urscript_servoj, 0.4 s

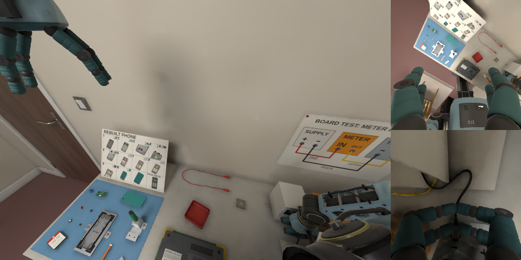R joints 11 102 -80 115 55 -32 -18, 156 -503 846, -9 -13 -99, 55 82 -16, 0, tips 19 -5 108, 19 6 108, -19 10 107, -19 -10 107. L joints 146 8 -123 46 -36 115 -57, 473 120 1464, 0 0 -100, 0 -100 0, 112, tips 19 66 131, 19 -66 131, -19 -66 131, -19 66 131. Torso joints 829. Base. Camera 136 -33 1542, 75 -27 -61, -34 -94 0
servoj([0.1924, 1.7888, -1.4028, 2.0015, 0.9560, -0.5561, -0.3074]) # right
rq_move(255) # right
set_thumb([0.019, -0.005, 0.108]) # right
set_index([0.019, 0.006, 0.108]) # right
set_middle([-0.019, 0.010, 0.107]) # right
set_ring([-0.019, -0.010, 0.107]) # right
servoj([2.5457, 0.1467, -2.1491, 0.7958, -0.6347, 2.0091, -0.9984]) # left
rq_move(0) # left
set_thumb([0.019, 0.066, 0.131]) # left
set_index([0.019, -0.066, 0.131]) # left
set_middle([-0.019, -0.066, 0.131]) # left
set_ring([-0.019, 0.066, 0.131]) # left
set_torso([0.829])
set_base([0.000, 0.000, 0.0000])

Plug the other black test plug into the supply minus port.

servoj([0.1929, 1.7862, -1.3974, 1.9979, 0.9658, -0.5610, -0.3182]) # right
rq_move(236) # right
set_thumb([0.019, -0.016, 0.109]) # right
set_index([0.019, 0.016, 0.109]) # right
set_middle([-0.019, 0.015, 0.108]) # right
set_ring([-0.019, -0.015, 0.108]) # right
servoj([2.5464, 0.1478, -2.1490, 0.7977, -0.6345, 2.0089, -0.9979]) # left
set_base([0.000, 0.000, -0.0008])
